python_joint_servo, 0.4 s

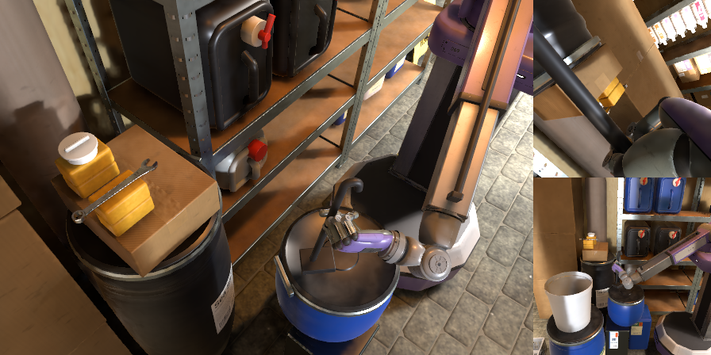R joints -17 62 211 -110 -92 20, 694 -37 924, -24 -91 34, 97 -23 7, 0, tips 27 59 110, 18 33 69, 6 28 72, -8 25 74, -19 28 71. Torso joints 690. Camera 1140 161 1594, -49 -39 -78, -64 77 2
arm.servo_j([-0.291, 1.079, 0.211, -1.915, -1.605, 0.357])
arm.gripper.move(0.000)
arm.move_thumb(0.027, 0.059, 0.110)
arm.move_index(0.018, 0.033, 0.069)
arm.move_middle(0.006, 0.028, 0.072)
arm.move_ring(-0.008, 0.025, 0.074)
arm.move_little(-0.019, 0.028, 0.071)
torso.move(0.690)

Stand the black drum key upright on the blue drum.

arm.servo_j([-0.300, 1.037, 0.224, -1.904, -1.625, 0.399])
arm.move_thumb(0.024, 0.083, 0.088)
arm.move_index(0.021, 0.028, 0.068)
arm.move_middle(0.006, 0.029, 0.072)
arm.move_ring(-0.008, 0.026, 0.074)
arm.move_little(-0.018, 0.028, 0.070)
